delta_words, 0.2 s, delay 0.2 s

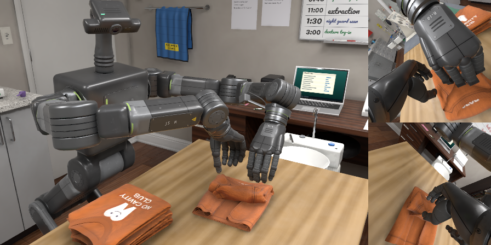R 101 432 841, 3 100 -2, 51 0 86, 34, tips 15 22 124, 21 71 125, 4 72 126, -12 71 121, -27 74 109. L 188 432 791, -5 100 2, 50 1 87, 34, tips 15 -22 124, 21 -71 125, 4 -72 125, -13 -72 121, -28 -74 109. Base. Camera 543, -1 34 94, 100 2 0

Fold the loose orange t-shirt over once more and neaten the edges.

R left 3 away 3 tipaway 1 cw 3 tipright 1 close 8t500505500i500495500m500495500r500496500l500495500 L right 5 away 1 tipaway 1 ccw 2 close 6t500496500i500504500m500504500r500504500l500505500 B500500500
